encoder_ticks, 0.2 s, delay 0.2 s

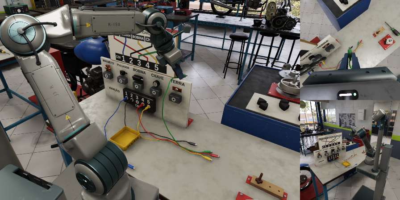R joints -83 39 -119 116 33 59 0, 453 -92 379, 32 -33 -89, -71 -70 1, 11. Torso joints 590. Base. Camera -230 -280 714, 77 35 -54, 41 -91 -1
1104,2489,689,3368,2421,2715,2046,11,590,0,0,2048

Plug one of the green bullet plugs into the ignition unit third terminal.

1057,2518,811,3429,2495,2617,2049,0,590,0,0,2048
